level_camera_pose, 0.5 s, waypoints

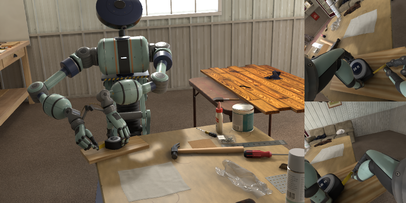R -297 670 1489, 69 70 -15, -20 -1 -98, 0, tips 14 38 125, 17 52 125, 6 44 68, -10 41 60. L -211 663 1544, -14 99 10, -80 -17 57, 67, tips 17 -8 124, 21 -90 125, 4 -89 125, -12 -83 122. Camera 1411, -2 30 95, 100 6 0
R426668622569570485480499402000t500500500i500500500m500500500r500500500 L447666636486599510420483557067t500500500i500500500m500500500r500500500

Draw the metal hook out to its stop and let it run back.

R422668618569571485480499402001t500507498i501497499m500501499r500501500 L447666636486598510420482557052t497468495i500521499m501512499r500499500
